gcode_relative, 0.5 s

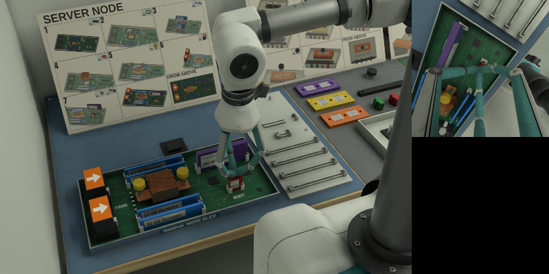R 427 -15 900, 2 -1 -100, -100 -1 -2, 0, tips 0 -10 196, 4 -1 196, -4 -1 196. Camera -167 242 1575, 71 -23 -66, -33 -94 -2

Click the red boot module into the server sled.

G91 G1 X2.6 Y0.1 Z-0.7 A0.2 B0.8 C0.0 S0.0
M100 (thumb) 0.0 16.3 -5.6
M100 (index) -14.1 -8.3 -7.8
M100 (middle) 14.6 -8.4 -8.2
